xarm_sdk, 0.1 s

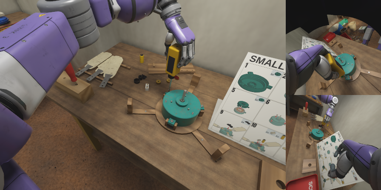R 462 -331 322, 0 0 -100, 61 79 0, 16, tips 17 25 106, 17 69 108, 6 44 74, -10 40 66. L 576 173 218, -5 1 -100, 26 97 0, 36, tips 14 -20 124, 21 -71 126, 4 -71 126, -13 -67 122. Base. Head 32 47. Camera 161 43 490, 58 36 -73, 53 -85 0
right.set_servo_cartesian([462.5, -331.4, 321.6, 179.8, 0.1, 142.4])
right.set_gripper_position(140)
right.move_thumb(16.7, 25.3, 106.2)
right.move_index(17.3, 68.7, 107.9)
right.move_middle(6.3, 43.5, 74.0)
right.move_ring(-9.9, 40.5, 66.0)
left.set_servo_cartesian([575.7, 173.0, 217.7, -179.8, -2.7, 164.9])
left.set_gripper_position(320)
left.move_thumb(14.1, -20.2, 124.5)
left.move_index(20.7, -71.5, 125.6)
left.move_middle(4.4, -71.3, 125.6)
left.move_ring(-12.5, -66.5, 122.3)
base.move(0.0, 0.0, 0.0)
head.move(32.3, 46.9)

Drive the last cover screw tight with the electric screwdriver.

right.set_servo_cartesian([462.8, -331.8, 321.6, 179.8, 0.1, 142.4])
right.set_gripper_position(142)
right.move_thumb(16.6, 25.3, 106.1)
right.move_index(17.3, 68.6, 107.9)
right.move_middle(6.3, 43.1, 73.6)
right.move_ring(-9.9, 40.5, 66.1)
left.set_servo_cartesian([576.3, 172.0, 225.7, -179.8, -2.7, 172.4])
left.set_gripper_position(187)
left.move_thumb(9.2, -49.2, 115.5)
left.move_index(20.4, -53.2, 120.6)
left.move_middle(5.2, -60.9, 122.5)
left.move_ring(-11.3, -61.9, 121.0)
base.move(0.2, 0.1, 0.0)
